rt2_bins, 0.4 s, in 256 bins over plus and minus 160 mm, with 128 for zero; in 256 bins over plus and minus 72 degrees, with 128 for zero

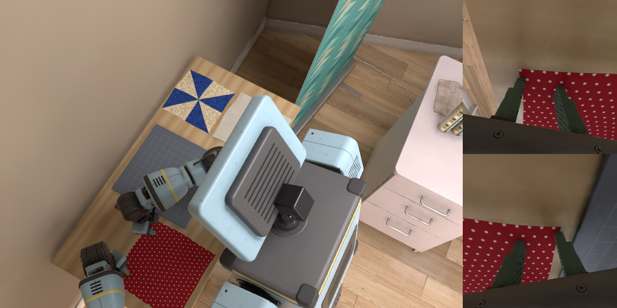R 439 85 15, -27 -9 -96, 33 -94 0, 40. L 437 293 15, -30 5 -95, -16 -99 0, 40. Base. Camera 120 364 1594, 12 -38 -91, -87 -48 8

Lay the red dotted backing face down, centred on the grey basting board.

0 128 133 129 128 128 128 208 128 124 133 128 128 128 208 128 128 128
